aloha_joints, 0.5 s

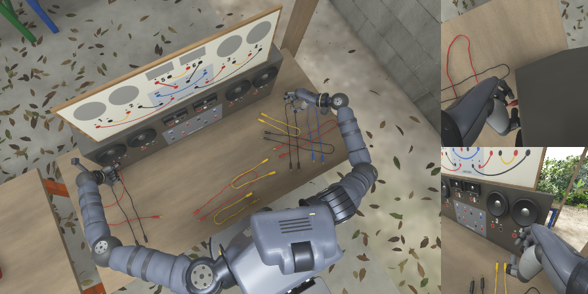R joints 0 50 14 89 101 -62 -25, 509 -405 204, 14 57 -81, 93 21 31, 11, tips 17 29 106, 18 65 108, 6 43 74, -10 40 66, -22 40 59. L joints 74 52 -96 52 113 -59 98, 635 406 123, 31 -78 -55, 9 -55 83, 10, tips 14 -30 106, 17 -66 108, 6 -44 66, -10 -42 58, -22 -41 52. Torso joints 805. Base. Camera 171 118 1355, 26 -13 -96, -47 -89 0
[1.291, 0.912, -1.670, 0.909, 1.977, -1.036, 1.709, 0.10, 0.014, -0.030, 0.106, 0.017, -0.066, 0.108, 0.006, -0.044, 0.066, -0.010, -0.042, 0.058, -0.022, -0.041, 0.052, 0.000, 0.880, 0.249, 1.557, 1.757, -1.082, -0.441, 0.11, 0.017, 0.029, 0.106, 0.018, 0.065, 0.108, 0.006, 0.043, 0.074, -0.010, 0.040, 0.066, -0.022, 0.040, 0.059, 0.805, 0.000, 0.000, 0.000]

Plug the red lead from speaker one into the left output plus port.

[1.347, 1.221, -1.704, 1.239, 1.947, -1.039, 1.737, 0.12, 0.017, -0.028, 0.107, 0.018, -0.066, 0.108, 0.006, -0.044, 0.074, -0.010, -0.040, 0.066, -0.021, -0.039, 0.059, 0.003, 0.879, 0.247, 1.552, 1.757, -1.083, -0.444, 0.11, 0.017, 0.029, 0.107, 0.017, 0.066, 0.108, 0.006, 0.043, 0.074, -0.010, 0.040, 0.066, -0.021, 0.039, 0.060, 0.806, 0.000, 0.000, 0.001]
